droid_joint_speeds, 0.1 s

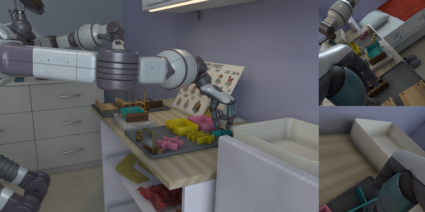R joints 122 28 -91 79 48 -92 98, 944 -164 55, 3 -4 -100, 68 -73 5, 12, tips 21 35 154, 23 81 155, 9 54 93. L joints 120 91 -72 114 127 -77 -54, 541 419 222, 1 -5 -100, -22 97 -5, 23, tips 22 -36 153, 34 -79 154, 9 -80 154. Torso joints 290. Base. Camera 529 -1208 388, 15 96 -23, 99 -15 0

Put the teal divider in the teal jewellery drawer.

[-0.03, -0.01, 0.00, -0.01, -0.03, 0.01, 0.02, 0.90, 0.000, 0.000, 0.000, 0.000, 0.000, 0.000, 0.000, 0.000, 0.000, 0.00, 0.00, 0.00, 0.01, 0.00, 0.00, 0.00, 0.80, 0.000, 0.000, 0.000, 0.000, 0.000, 0.000, 0.000, 0.000, 0.000, 0.000, 0.000, 0.000, 0.00]
